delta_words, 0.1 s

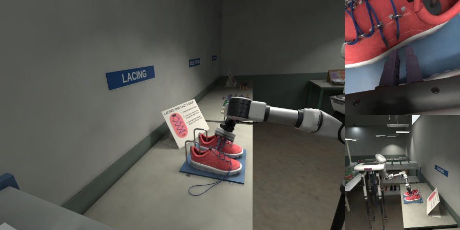R 229 544 918, -50 80 -34, -80 -27 53, 11. Base. Camera 639, -3 32 95, 100 9 0

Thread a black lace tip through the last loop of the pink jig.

R right 8 up 16 near 15 tipnear 4 tipleft 2 B500500500
